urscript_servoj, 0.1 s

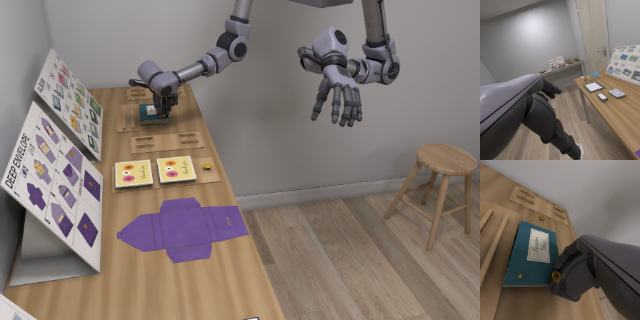R joints 10 0 70 -22 -111 142, 356 -356 40, -1 -1 -100, -82 -58 2, 26, tips 16 23 124, 22 64 125, 5 63 125, -12 42 59, -27 38 54. L joints -27 6 138 -43 -74 78, 329 401 300, 45 18 -87, -30 -89 -34, 96, tips 15 12 123, 26 -105 124, 5 -106 125, -16 -106 122, -40 -102 103. Torso joints 683. Base. Camera 1123 1032 752, -55 -66 -50, -78 63 3
servoj([0.1813, 0.0021, 1.2183, -0.3893, -1.9380, 2.4854]) # right
rq_move(187) # right
set_thumb([0.016, 0.023, 0.124]) # right
set_index([0.022, 0.064, 0.125]) # right
set_middle([0.005, 0.063, 0.125]) # right
set_ring([-0.012, 0.042, 0.059]) # right
set_little([-0.027, 0.038, 0.054]) # right
servoj([-0.4721, 0.1004, 2.4016, -0.7546, -1.2836, 1.3588]) # left
rq_move(0) # left
set_thumb([0.015, 0.012, 0.123]) # left
set_index([0.026, -0.105, 0.124]) # left
set_middle([0.005, -0.106, 0.125]) # left
set_ring([-0.016, -0.106, 0.122]) # left
set_little([-0.040, -0.102, 0.103]) # left
set_torso([0.683])
set_base([0.000, 0.000, 0.0000])

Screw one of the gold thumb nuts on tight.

servoj([0.1805, 0.0022, 1.2245, -0.3902, -1.9425, 2.4834]) # right
rq_move(193) # right
set_thumb([0.015, 0.027, 0.124]) # right
set_index([0.022, 0.065, 0.125]) # right
set_middle([0.005, 0.065, 0.125]) # right
set_ring([-0.012, 0.041, 0.064]) # right
set_little([-0.027, 0.038, 0.058]) # right
set_base([0.000, 0.000, 0.0001])
